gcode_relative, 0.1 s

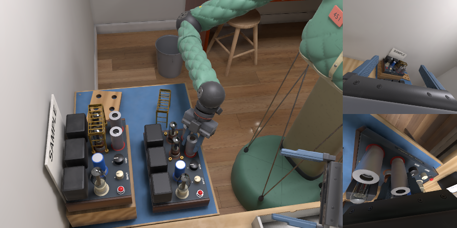R 689 3 111, 38 19 -91, -46 89 0, 37. L 735 370 518, 74 -66 -12, -57 -71 40, 110. Base. Camera 1064 508 1061, -31 -54 -78, -89 45 4

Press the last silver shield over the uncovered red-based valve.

T1 G91 G1 X0.2 Y0.0 Z-0.7 A0.0 B0.0 C0.0 S26.8
